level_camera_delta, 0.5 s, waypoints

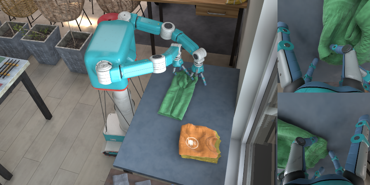R 132 1350 1396, 5 100 -1, 59 -2 80, 46, tips 0 -30 123, 96 0 109, 0 29 123, -93 0 111. L 256 1350 1322, -5 100 2, -87 -3 -50, 46, tips 0 30 123, 96 0 108, 0 -30 123, -93 0 111. Base. Camera 1369, -9 74 67, 99 12 0

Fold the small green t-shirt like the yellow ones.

R500506500500500500501t500500500i500500500m500500500r497500497 L500508500t500500500i500500500m500500500r497500497 B500500500
